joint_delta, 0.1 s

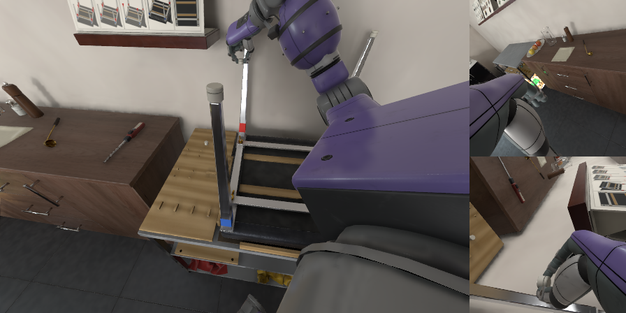R joints 78 69 -4 90 61 -87 -41, 525 -543 388, 26 -51 -82, 89 46 -1, 4, tips 16 34 124, 16 62 125, 7 45 63, -10 43 56. L joints 26 125 38 76 117 -90 8, 434 407 592, 0 0 -100, -100 0 0, 96, tips 15 12 123, 21 -106 124, 4 -106 125, -13 -107 122. Torso joints 394. Base. Head -50 45. Camera 150 -62 533, 45 -54 -71, -77 -64 0

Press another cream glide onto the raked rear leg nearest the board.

R665490445427502431418496t501510497i501489497r500500500 B500500500
